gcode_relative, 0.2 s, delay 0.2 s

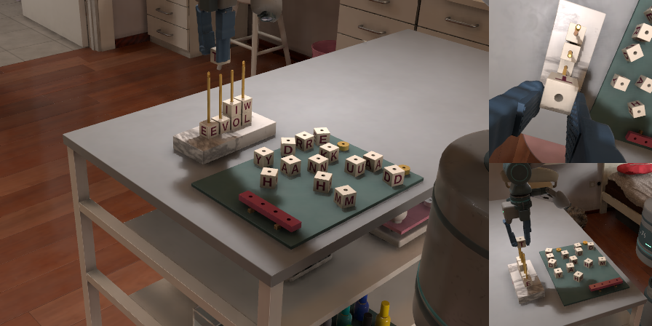R 710 66 214, 0 0 -100, -99 -14 0, 29. Base. Camera -387 827 679, 70 -53 -47, -59 -81 2

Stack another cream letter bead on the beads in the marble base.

G91 G1 X-0.3 Y0.3 Z-15.1 A0.0 B0.0 C0.0 S25.4
